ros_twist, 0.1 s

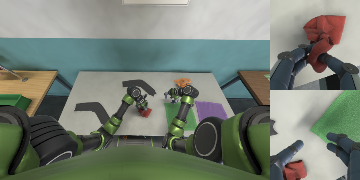R 426 -307 911, 0 0 -100, -64 -77 0, 45, tips 0 -32 146, 12 31 146, -12 31 147. L 345 -50 914, 0 1 -100, -54 -84 -1, 0, tips 0 10 143, 12 -4 146, -12 -5 146. Base. Head 0 60. Camera 99 -1 1651, 50 0 -87, 0 -100 0

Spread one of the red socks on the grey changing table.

right_twist: {linear: {x: 0.000, y: 0.000, z: 0.000}, angular: {x: 0.00, y: 0.00, z: 0.00}}
right_gripper: {position: 0.046}
right_thumb: {thumb_x: 0.000, thumb_y: 0.000, thumb_z: 0.000}
right_index: {index_x: 0.000, index_y: 0.000, index_z: 0.000}
right_middle: {middle_x: 0.000, middle_y: 0.000, middle_z: 0.000}
left_twist: {linear: {x: -0.013, y: -0.069, z: -0.023}, angular: {x: 0.00, y: 0.00, z: -0.06}}
left_gripper: {position: 0.000}
left_thumb: {thumb_x: 0.000, thumb_y: 0.000, thumb_z: 0.000}
left_index: {index_x: 0.000, index_y: 0.000, index_z: 0.000}
left_middle: {middle_x: 0.000, middle_y: 0.000, middle_z: 0.000}
cmd_vel: {linear: {x: 0.000, y: 0.000}, angular: {z: 0.00}}
head: {pan: 0.00, tilt: 0.00}
